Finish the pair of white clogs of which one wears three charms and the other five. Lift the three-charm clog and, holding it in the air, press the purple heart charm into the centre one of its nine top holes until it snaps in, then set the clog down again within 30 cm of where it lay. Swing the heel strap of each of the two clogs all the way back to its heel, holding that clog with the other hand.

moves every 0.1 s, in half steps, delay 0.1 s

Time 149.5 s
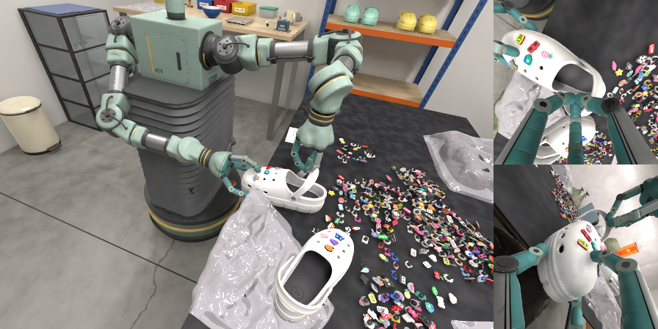C540 R515632394594513468479450416082t500446646i527517648m449532647e393614435 L551609382500600500574500568000t500508646i507496646m493496646e575545447

L553516483
L550522486
L546526487
L538528490t500489494i485508491m514508491
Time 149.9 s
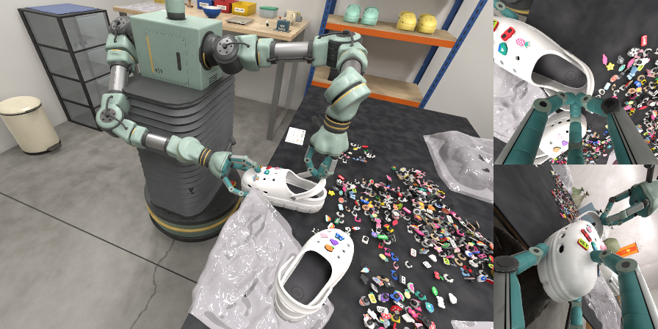C540 R515632394594513468479450416082t500446646i527517648m449532647e393614435 L560612379500600500574500568000t500508646i507496646m494496646e575546447

L528528493t500479487i474515479m526515479
L520526497t500473481i467519469m532519469
L513522497
L507514499
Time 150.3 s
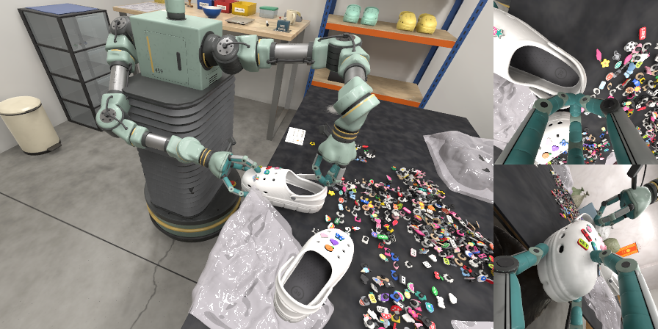C540 R515632394594513468479450416082t500446646i527517648m449532647e393614435 L566617377500600500574500568000t500506645i505497645m495497645e575548446

L503502500
L504484502t500480486i474515478m526515478
L507466499t500475481i469518470m531518470
L510450500
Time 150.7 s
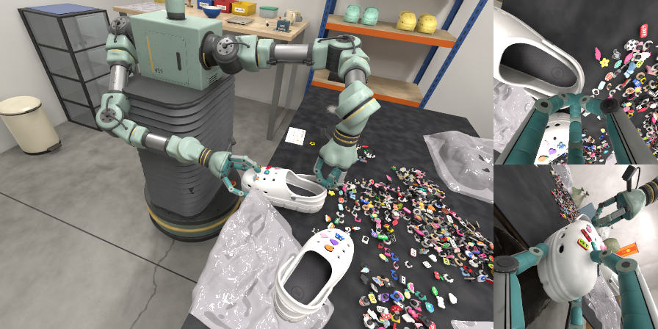C540 R515632394594513468479450416082t500446646i527517648m449532647e393614435 L566618377500600500574500568000t500506645i505497645m495497645e575548446

L510446500i468518470
L507460499t500475482
Lm531519470
hold
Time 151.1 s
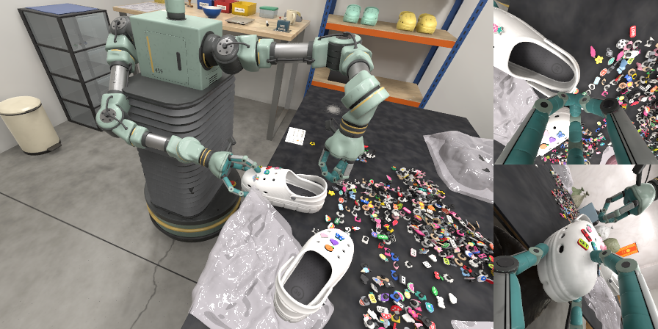C540 R515632394594513468478450416082t500446646i527517648m449532647e393614435 L568611376500600500574500568000t500505645i505497645m495496645e575546446

Lt500478484i471517474m528517474
Lt500483489i477513482m522513482
Lt500490493i485508489m515508489
Rt500492499i506504501m495503499 Lt500496497i492503495m507503495
Rm494504499 Lt500501499i499500499m501500499
Rt500491499 Li499500499m501500499
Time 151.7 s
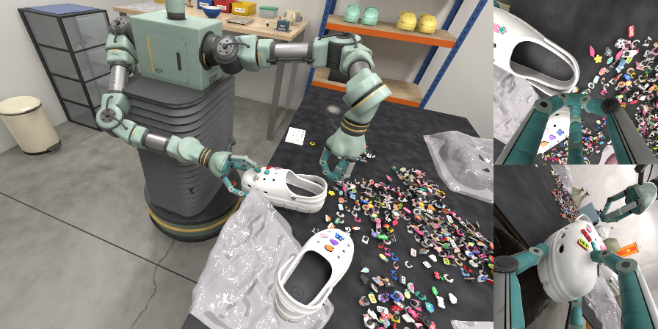C540 R515632394594513468478450416083t500445646i528518648m448532647e393614435 L568610376500600500574500568000t500506645i506496646m494496645e575546446

Rt500494500i506503501m496502500
Rt500498500i506502500m498500500 Lt500501501i500500501m500500501
Rt500500501m498499501
Rt500500501i504501499 Li499500501
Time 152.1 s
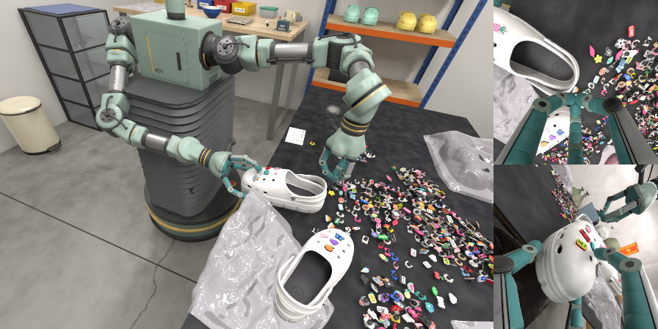C540 R515632394594514468479450416100t500436646i536522649m442535646e393613435 L568610376500600500574500568002t500509645i507495646m493495646e575546446

Ri504501499m498500500 Lt500499500i498501500m502501500
Rt500498500i504502499m498501500 Lt500498500
Rt500498500i504502499m498501500 Li498500500
Ri504503499m498501500 Lt500497501i497500500m503500500
